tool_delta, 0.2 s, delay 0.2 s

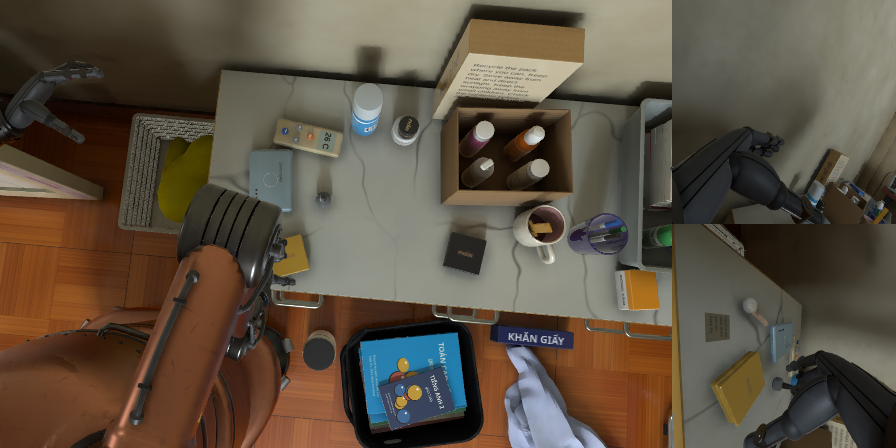R -91 1016 63, 57 81 15, -25 -1 97, 60, tips 13 -10 103, 13 89 103, 5 36 62, -8 34 55. L -369 788 272, 97 7 -24, -25 18 -95, 81, tips 13 10 103, 18 -89 104, 3 -89 105, -11 -90 102. Camera 1079, 0 99 12, 100 0 0

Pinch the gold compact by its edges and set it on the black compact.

R519501532500500500499t500500500i500500500m500500500r500500500 L500500500
